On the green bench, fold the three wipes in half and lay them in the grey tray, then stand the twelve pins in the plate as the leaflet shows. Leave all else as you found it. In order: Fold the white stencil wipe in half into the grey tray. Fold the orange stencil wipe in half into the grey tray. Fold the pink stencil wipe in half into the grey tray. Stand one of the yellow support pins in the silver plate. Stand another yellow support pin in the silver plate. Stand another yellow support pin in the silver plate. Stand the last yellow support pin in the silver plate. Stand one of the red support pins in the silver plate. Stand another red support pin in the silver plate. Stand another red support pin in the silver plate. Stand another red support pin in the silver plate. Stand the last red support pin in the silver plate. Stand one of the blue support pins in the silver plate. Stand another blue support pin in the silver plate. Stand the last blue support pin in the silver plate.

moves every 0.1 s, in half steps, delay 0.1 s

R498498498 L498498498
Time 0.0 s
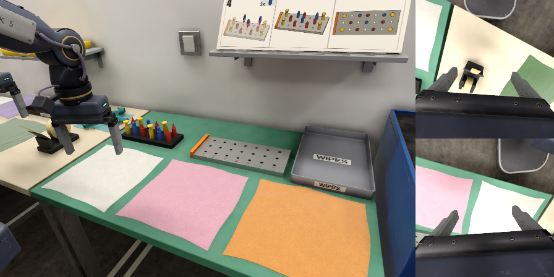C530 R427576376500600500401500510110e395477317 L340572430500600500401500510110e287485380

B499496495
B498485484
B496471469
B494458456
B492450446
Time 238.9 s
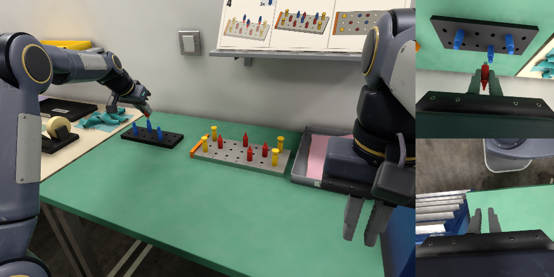C530 R542572306500600500410500544013e517511231 L442587456525582552410500543014e420519351

L574498448e536484465
L576498449
L579498447
L579500447
L581498446
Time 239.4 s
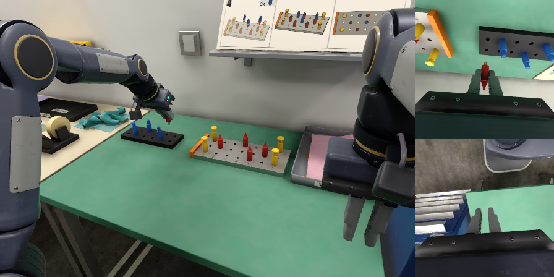C530 R542572306500600500410500544013e517511231 L463587443525582552410500543014e428514341

L579498447
L576500449
L570500452
L567498453
L564498459
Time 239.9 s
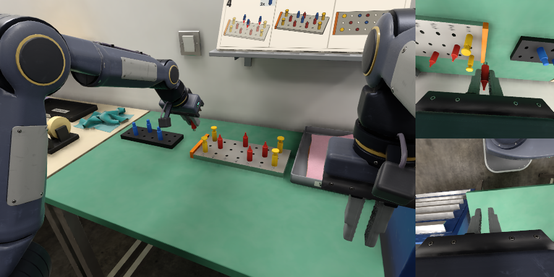C530 R542572306500600500410500544013e517511232 L484587429525582552410500543014e438513331

L559498462
L551498464e536506473
L544498468
L536500475
L527500481
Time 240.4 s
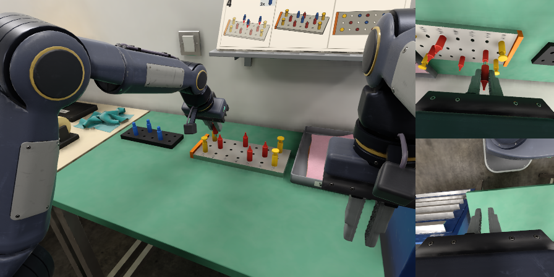C530 R542572306500600500410500544013e517511231 L500587418525582552410500543014e448514324

L519500486
L512506490
L508514493
L503526495
L503534495
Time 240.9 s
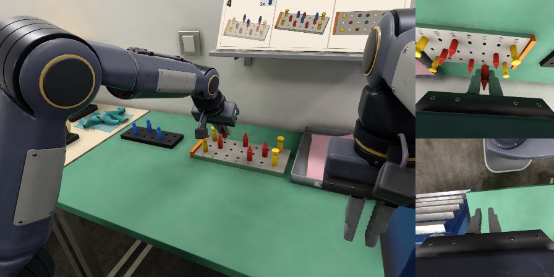C530 R542572306500600500410500544013e517511231 L506589415525582552410500543014e451515322

L503534497
L501530496
L498526498
L498522500
L496518499
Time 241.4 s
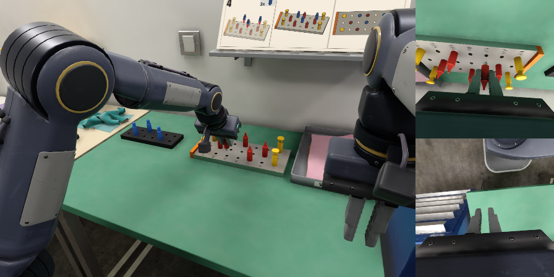C530 R542572306500600500410500544013e517511231 L507598414525582552410500543014e454517323

L498512498
L498504498
hold
hold
hold
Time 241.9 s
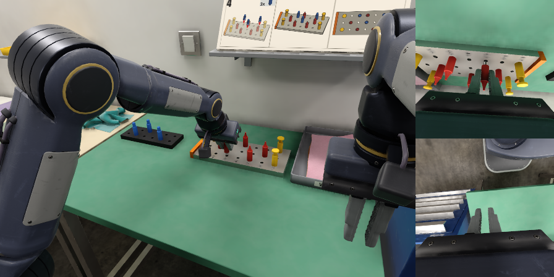C530 R542572306500600500410500544013e517511231 L507601414525582552410500543014e455518324

L498498500
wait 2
L498500502
L498502502
L498506500
L498506500
L498506500
L498506500
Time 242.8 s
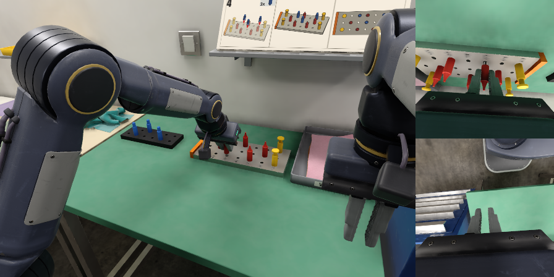C530 R542572306500600500410500544013e517511231 L507602414525582552410500543014e456518325

L498508500
hold
hold
hold
L498502500
L498506500
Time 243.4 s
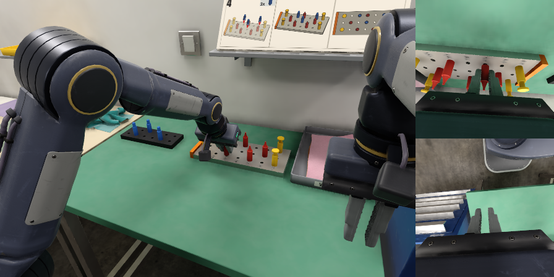C530 R542572306500600500410500544013e517511232 L506604414525582552410500543014e456518325

L498508500
L498506500
hold
hold
L498500500
L498498500500500500510
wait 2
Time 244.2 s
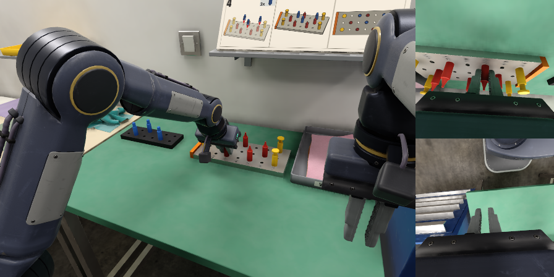C530 R542572306500600500410500544013e517511232 L506605414525582552410500543014e456519326

hold
L498498500
hold
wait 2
L497492495
L496486491
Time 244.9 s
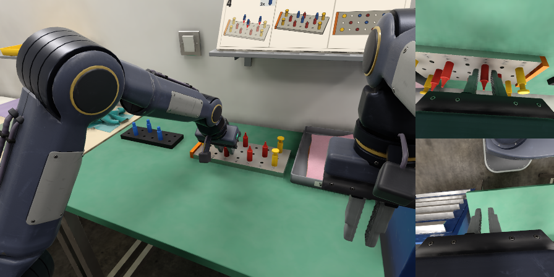C530 R542572306500600500410500544013e517511231 L506605414525582552410500543024e456519326

L493480486
L490472481
L488466479
L487462477
L485460474
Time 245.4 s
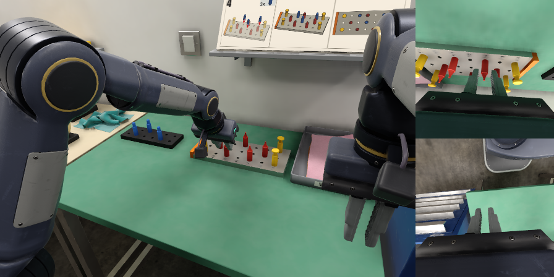C530 R542572306500600500410500544013e517511231 L504598410525582552410500543024e453515321

L485460474
L485470483
L481480492
L472488504
L466494515
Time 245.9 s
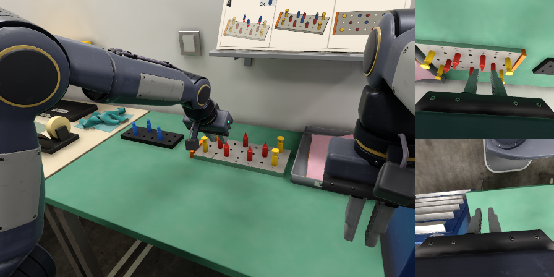C530 R542572306500600500410500544013e517511232 L500590406525582552410500543024e446511315

L454498523
L445498527
L436498531
L429500536
L422500539
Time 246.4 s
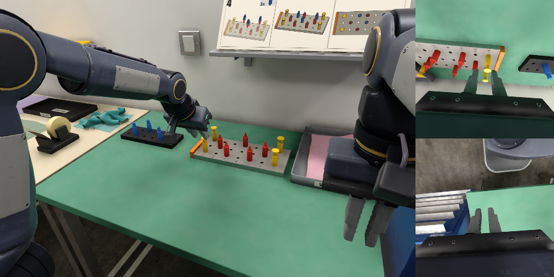C530 R542572306500600500410500544013e517511232 L486589414525582552410500543024e437509320

L420498540
L422498540e462500525
L422498540
L425498537
L427498535
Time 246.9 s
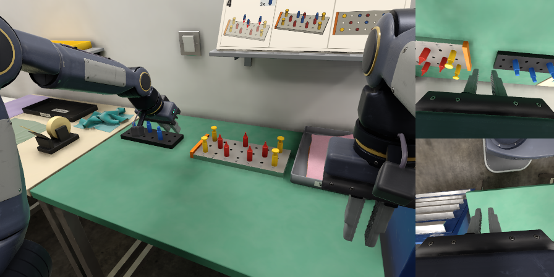C530 R542572306500600500410500544013e517511232 L464590425525582552410500543024e425509328

L434498533
L443498529
L452498524
L463500519
L476506515
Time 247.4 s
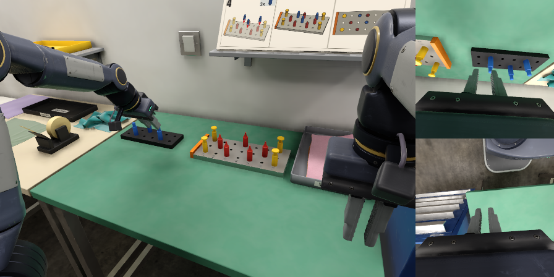C530 R542572306500600500410500544013e517511232 L449590434525582552410500543024e417510333

L488514516
L500524518
L506530520
L510534521
L512536521
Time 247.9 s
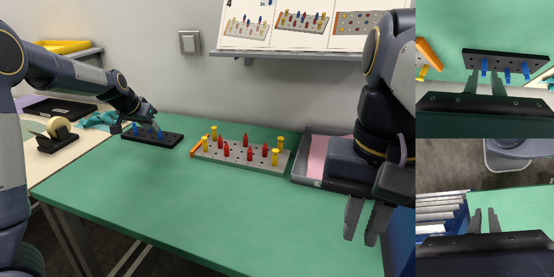C530 R542572306500600500410500544013e517511232 L448596439525582552410500543024e418512339

L510532521
L508528518
L505524513
L506518511
L503512507
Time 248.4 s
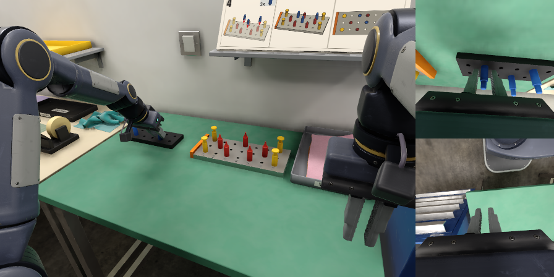C530 R542572306500600500410500544013e517511231 L450604445525582552410500543024e422517347

L503508503
hold
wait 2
L498498500500500500476
hold
hold
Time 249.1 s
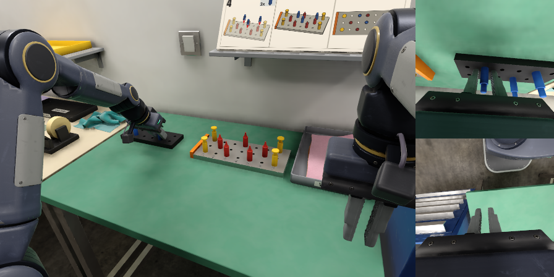C530 R542572306500600500410500544013e517511231 L451606446525582552410500543024e423518349

hold
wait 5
L498496498
L498492498
L498488498
L500486500
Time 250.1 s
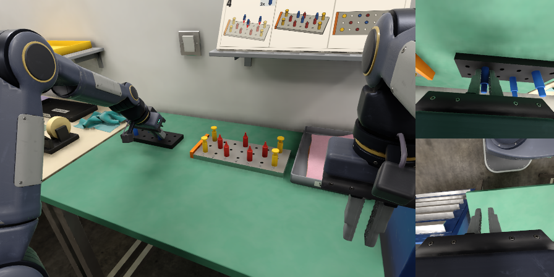C530 R542572306500600500410500544013e517511231 L451605446525582551410500543014e423518349

L498482500
L498476498
L500472498
L502466498
L502462498
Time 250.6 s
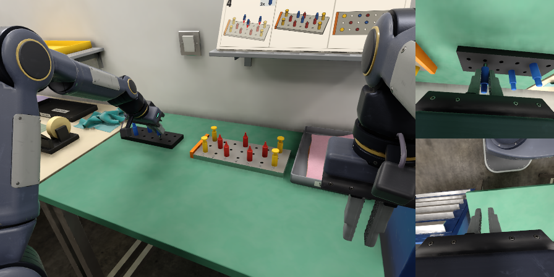C530 R542572306500600500410500544013e517511231 L451600446525582552410500543014e422517347

L503458497
L505458495e507492485
L507466495
L509476496
L513486495
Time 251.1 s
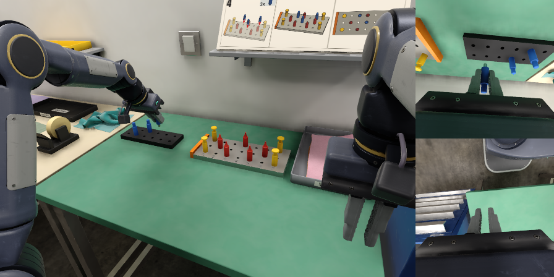C530 R542572306500600500410500544013e517511231 L452590445525582552410500543014e423514343

L520494494
L531500490
L540500486
L553498483
L560498480
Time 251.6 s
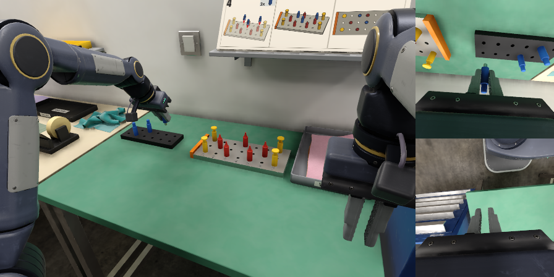C530 R542572306500600500410500544013e517511231 L459589443525582552410500543014e427514341

L566498477
L573498477
L579498476
L584500473
L584500471e557512482
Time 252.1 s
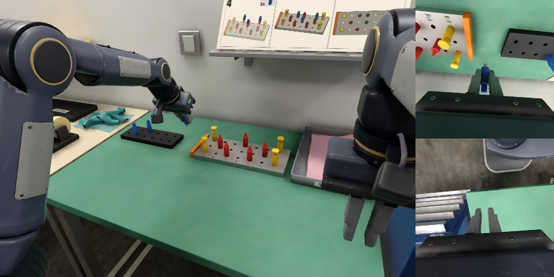C530 R542572306500600500410500544013e517511231 L479588437525582552410500543014e437515338

L588498472
L590498472
L588498472
L584498473
L584498473
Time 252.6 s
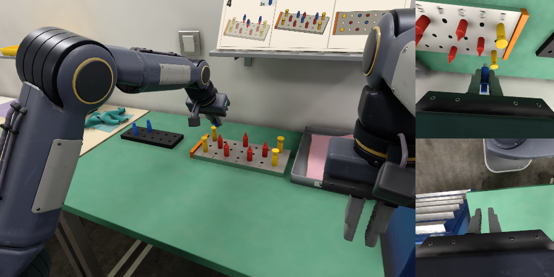C530 R542572306500600500410500544013e517511231 L503589430524582552410500543014e453519333

L581498474
L575498475
L566498479
L560498480
L553500483
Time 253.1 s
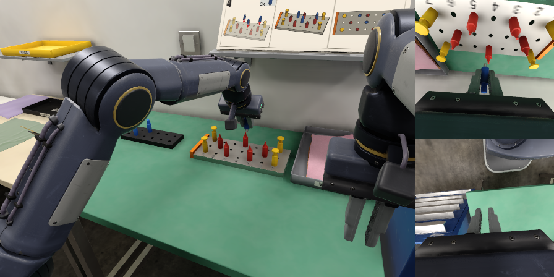C530 R542572306500600500410500544013e517511231 L525588423524582552410500543014e465526330

L544498485
L533498489
L522500492
L513506495
L507514497
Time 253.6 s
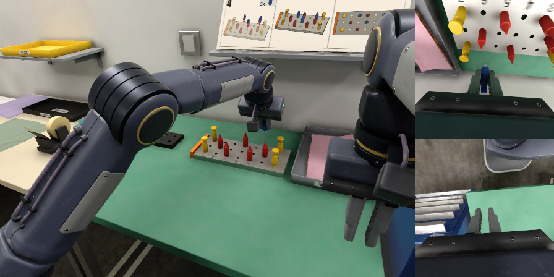C530 R542572306500600500410500544013e517511231 L536589419525582552410500543014e471531330

L505524497e513512495
L503534497
L503536497
L500530500
L498526500
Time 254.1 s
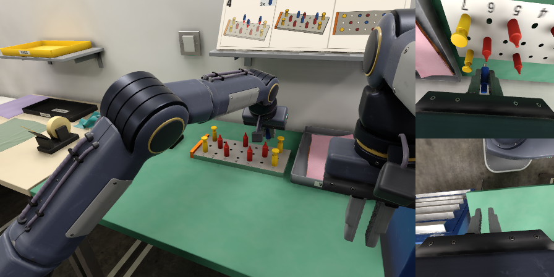C530 R542572306500600500410500544013e517511231 L539596419525582552410500543014e474534329

L498522500
L496516499
L496512499
hold
hold
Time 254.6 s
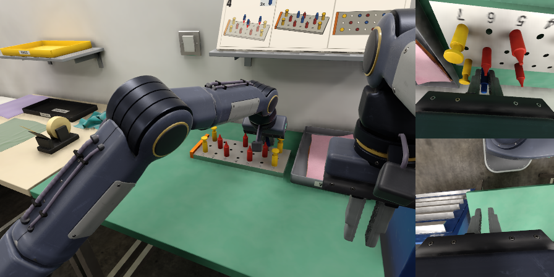C530 R542572306500600500410500544013e517511231 L539602419525582552410500543014e476536329

hold
L498498500
L498500500
L498504498
L498504498
L498504500
L498504500
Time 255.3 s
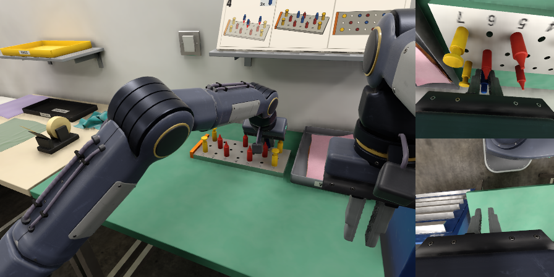C530 R542572306500600500410500544013e517511231 L539603419525582552410500543014e476536329

L498504500
L498502500
hold
L496500499
hold
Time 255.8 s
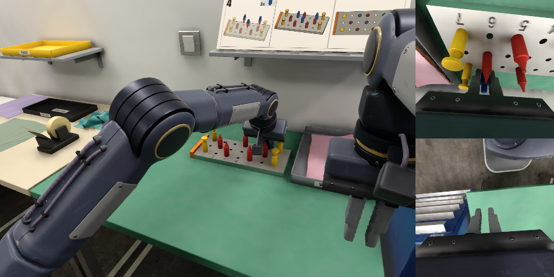C530 R542572306500600500410500544013e517511231 L539604419525582552410500543014e476536330

hold
L498500498
L498504500
L498506500
L498506500
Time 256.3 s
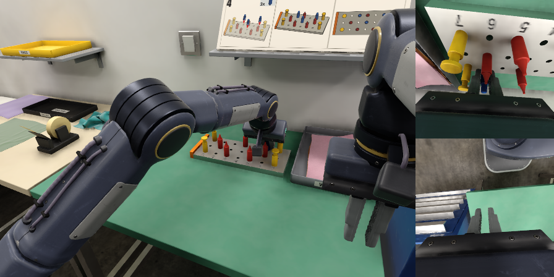C530 R542572306500600500410500544013e517511231 L539605419525582552410500543014e476537330

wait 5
L496498499500500500510
L496498499500500500508
L498498500
hold
hold
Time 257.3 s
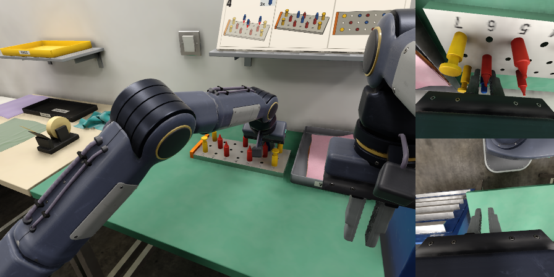C530 R542572306500600500410500544013e517511231 L539606419525582552410500543022e476537330

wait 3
L495492495
L494484490
L493476486
L490470481
L487462477
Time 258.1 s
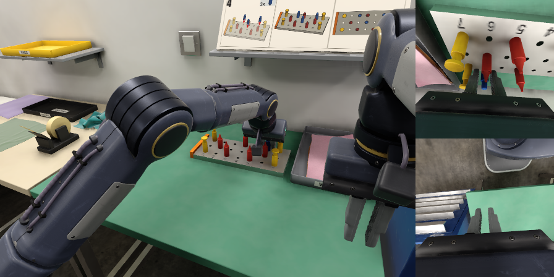C530 R542572306500600500410500544013e517511231 L538603417525582552410500543022e475535328

L485460474
L485458472
L485458474
L482466480
L480474490
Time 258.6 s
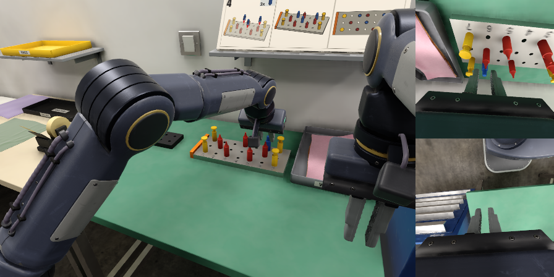C530 R542572306500600500410500544013e517511231 L535593410525582552410500543022e470528322

L473486500
L465496509
L456500513
L450498514
L441498518
